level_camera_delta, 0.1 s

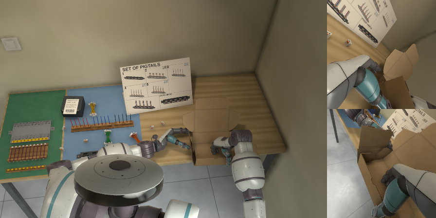R 342 1568 940, 15 97 -18, -59 23 77, 83, tips 22 6 154, 29 111 154, 6 108 156. L 155 1533 1035, 99 11 -9, -6 -27 -96, 119, tips 23 15 152, 30 -127 154, 6 -130 155. Base. Camera 2403, 1 78 63, 100 -1 0

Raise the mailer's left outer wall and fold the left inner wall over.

R502510496496499498485t500511500i500491501m500494499 L520500495494510499500t501498500i500498500m500500500 B500500500
